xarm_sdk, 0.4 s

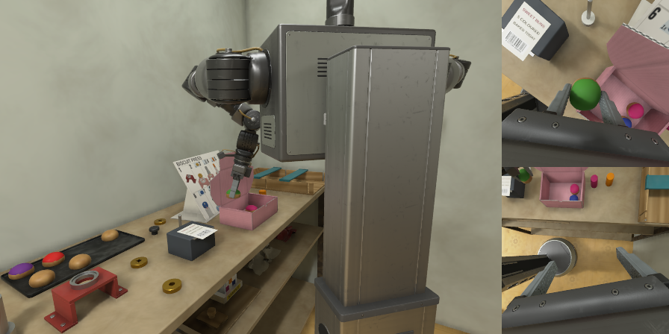R 444 -259 368, 18 38 -91, 90 -43 0, 110. L 425 221 157, 5 29 -95, 96 -26 -3, 52. Base. Camera -550 334 440, 97 -18 -18, -19 -98 -3
right.set_servo_cartesian([443.8, -259.0, 368.3, -179.9, -24.8, 64.8])
right.set_gripper_position(850)
left.set_servo_cartesian([425.4, 221.3, 157.2, -178.2, -17.2, 74.1])
left.set_gripper_position(400)
base.move(0.0, 0.0, 0.0)

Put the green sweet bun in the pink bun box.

right.set_servo_cartesian([443.6, -258.5, 368.4, -179.9, -24.8, 64.8])
left.set_servo_cartesian([505.5, 152.8, 141.6, -179.3, -18.4, 63.9])
left.set_gripper_position(398)
